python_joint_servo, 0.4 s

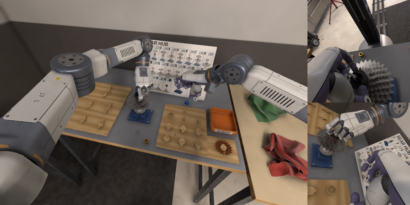R joints 79 34 -77 96 82 -48 0, 589 -4 196, 10 18 -98, 49 85 20, 30, tips 16 16 107, 16 79 108, 6 44 75, -10 40 66, -21 39 60. L joints 88 17 -98 39 119 -113 -125, 588 199 140, -7 14 -99, 90 44 0, 20, tips 20 -23 107, 17 -70 108, 6 -45 63, -10 -42 56, -22 -42 51. Torso joints 704. Base. Head 13 45. Camera 127 19 591, 69 16 -71, 23 -97 0
right.servo_j([1.382, 0.600, -1.352, 1.677, 1.426, -0.846, -0.001])
right.gripper.move(0.030)
right.move_thumb(0.016, 0.016, 0.107)
right.move_index(0.016, 0.079, 0.108)
right.move_middle(0.006, 0.044, 0.075)
right.move_ring(-0.010, 0.040, 0.066)
right.move_little(-0.021, 0.039, 0.060)
left.servo_j([1.541, 0.294, -1.718, 0.681, 2.085, -1.980, -2.183])
left.gripper.move(0.020)
left.move_thumb(0.020, -0.023, 0.107)
left.move_index(0.017, -0.070, 0.108)
left.move_middle(0.006, -0.045, 0.063)
left.move_ring(-0.010, -0.042, 0.056)
left.move_little(-0.022, -0.042, 0.051)
torso.move(0.704)
base.move(0.000, 0.000, 0.000)
head.move(0.229, 0.792)

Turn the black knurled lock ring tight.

right.servo_j([1.382, 0.599, -1.350, 1.673, 1.429, -0.846, -0.005])
right.move_thumb(0.015, 0.016, 0.107)
right.move_index(0.016, 0.078, 0.108)
right.move_ring(-0.010, 0.041, 0.065)
left.servo_j([1.620, 0.201, -1.958, 0.714, 2.067, -2.015, -2.599])
left.gripper.move(0.005)
left.move_thumb(0.016, -0.035, 0.102)
left.move_index(0.019, -0.058, 0.103)
left.move_ring(-0.011, -0.042, 0.056)
left.move_little(-0.022, -0.042, 0.050)
